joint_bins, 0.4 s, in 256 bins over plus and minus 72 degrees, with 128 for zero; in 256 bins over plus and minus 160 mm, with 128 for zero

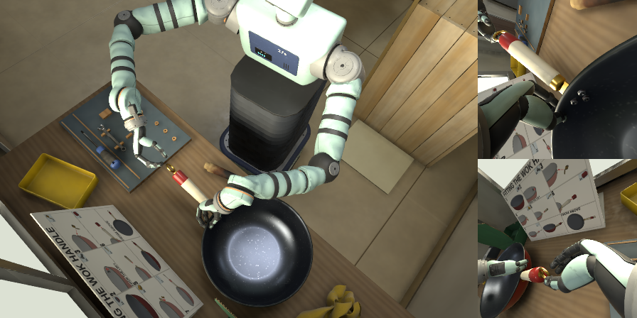R joints 81 63 -61 92 -77 37 -114, 638 -78 160, -13 97 -22, 85 0 -52, 15, tips 13 26 105, 18 53 105, 4 52 105. L joints 76 36 -31 75 86 -91 -32, 702 138 82, 46 28 -84, -11 96 26, 0, tips 12 -34 103, 18 -43 105, 3 -43 103. Torso joints 130. Base. Camera 905 305 1070, -39 -20 -90, -55 83 6

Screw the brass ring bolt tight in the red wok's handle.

131 126 124 128 125 127 140 43 128 130 128 128 127 128 128 128 128 128 128 128 128 128 128 128 1 128 128 128 128 128 128 128 128 128 128 128 128 128
